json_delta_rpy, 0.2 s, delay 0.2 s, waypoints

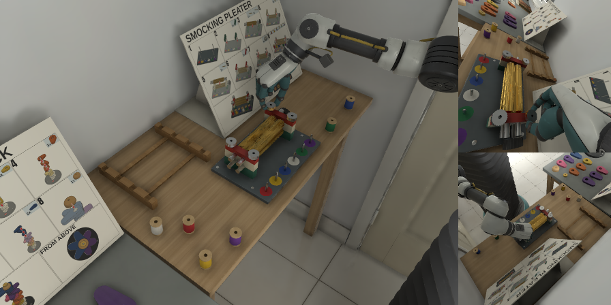R 508 -479 97, 0 0 -100, 87 50 0, 11, tips 14 28 124, 16 63 125, 7 45 69, -10 42 62, -22 40 55. Base. Camera 536 402 789, 6 -70 -71, -99 -12 3

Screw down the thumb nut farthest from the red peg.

{"arm": {"position": {"x": -0.4, "y": 0.3, "z": 0.3}, "grip": 0.19, "thumb": {"thumb_x": -1.6, "thumb_y": -4.6, "thumb_z": -0.9}, "index": {"index_x": 1.1, "index_y": 4.8, "index_z": -0.6}, "middle": {"middle_x": 0.0, "middle_y": -0.1, "middle_z": -0.9}, "ring": {"ring_x": -0.1, "ring_y": 0.0, "ring_z": -0.8}, "little": {"little_x": 0.7, "little_y": 0.1, "little_z": -0.8}}, "base": {"forward": 0.6, "left": -0.2, "turn_left": 0.0}}
